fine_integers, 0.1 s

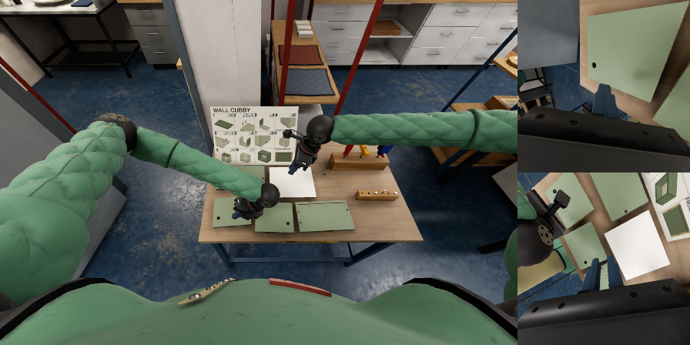R 587 -130 237, -3 30 -95, 97 -24 -10, 14. L 466 97 74, -4 63 -78, -10 -78 -62, 0. Base. Head 0 54. Camera 137 -3 858, 57 0 -82, 0 -100 0
58682,-13026,23665,-22745,-17596,-2407,1394,46558,9658,7444,-24647,1005,927,0,0,0,0,1,9503

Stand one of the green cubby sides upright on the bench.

58913,-7871,19990,-18481,-21392,-4031,1094,43666,10198,5998,-24073,-641,446,0,0,19,4,-1,9501
